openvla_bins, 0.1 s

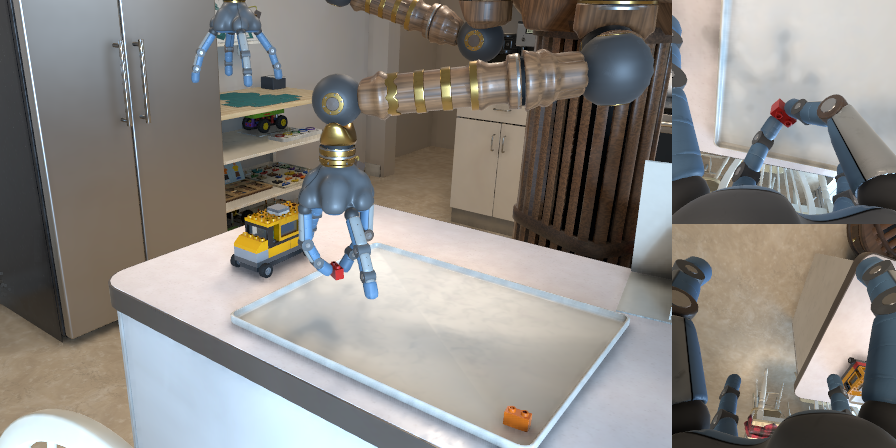R -257 -391 1648, -1 94 35, 37 33 -87, 195, tips 0 -110 179, 109 0 179, 0 109 179, -109 0 179. L 0 69 1092, -1 94 34, 91 -13 39, 12, tips 0 15 179, 132 0 168, 0 -17 179, -132 0 168. Base. Camera 1439, 1 -94 -35

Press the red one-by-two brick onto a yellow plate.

128 128 128 128 128 128 255 128 128 128 128 128 128 128 128 128 128 128 128 127 112 123 128 128 128 0 128 128 128 128 128 128 128 128 128 128 128 128 128 128 128
